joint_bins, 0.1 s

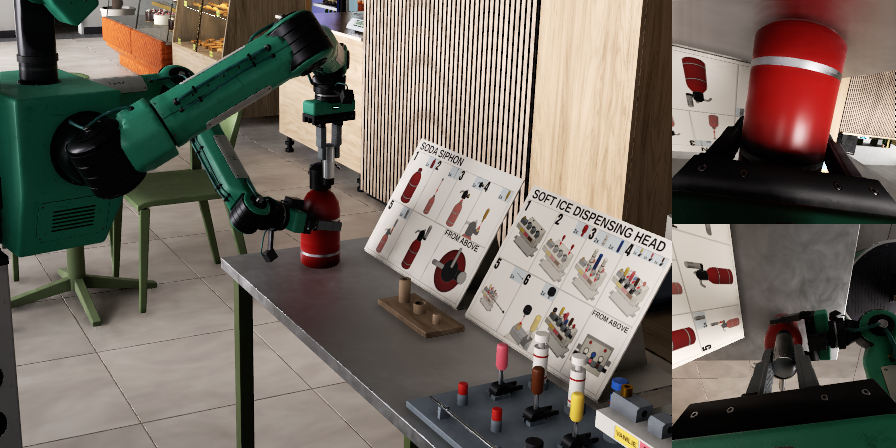R joints 120 14 -124 76 -55 75 139, 676 -75 1074, 0 0 -100, -100 1 0, 26. L joints 92 4 -127 94 12 -82 126, 695 -29 902, 97 2 -26, -2 100 0, 89. Torso joints 620. Base. Camera -663 -1929 1624, 56 77 -30, 81 -59 1

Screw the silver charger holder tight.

131 126 122 128 133 125 148 0 128 128 128 128 128 128 128 184 128 128 128 128
